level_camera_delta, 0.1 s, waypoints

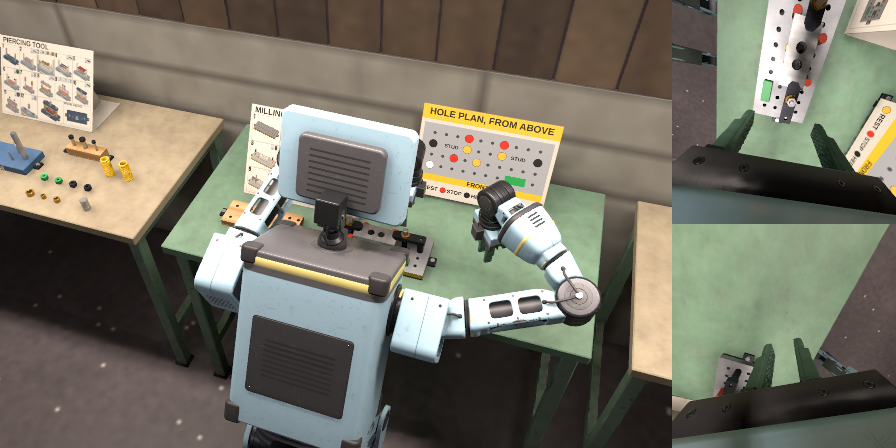R 356 1302 1100, 0 100 0, 24 0 -97, 28. L 156 1271 1233, 0 100 0, 32 0 95, 79. Base. Camera 1468, -3 73 68, 100 4 0

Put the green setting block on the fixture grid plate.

done
